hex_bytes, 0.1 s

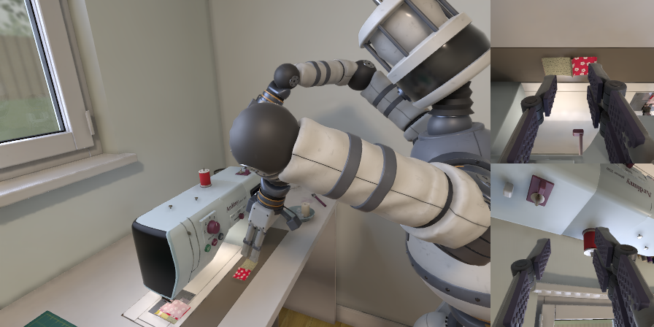R -27 176 780, -60 80 3, -5 0 -100, 48. L -11 405 622, -31 93 18, -49 1 -87, 34. Camera 489, -2 28 96, 100 9 0

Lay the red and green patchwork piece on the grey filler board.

80080080080080080099C80B7FC7B7800800800B7B
